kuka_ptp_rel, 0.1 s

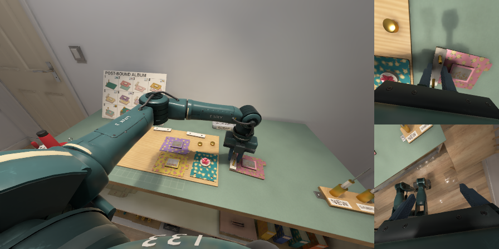R joints 15 126 0 120 129 -87 24, 304 -372 252, 0 0 -100, 0 -100 0, 110. L joints 87 16 -95 79 -92 84 73, 503 36 23, 0 0 -100, 16 -99 0, 23. Torso joints 306. Base. Head 29 36. Camera 106 43 450, 71 39 -59, 49 -87 0

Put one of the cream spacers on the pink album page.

L: GRIP(0.0)
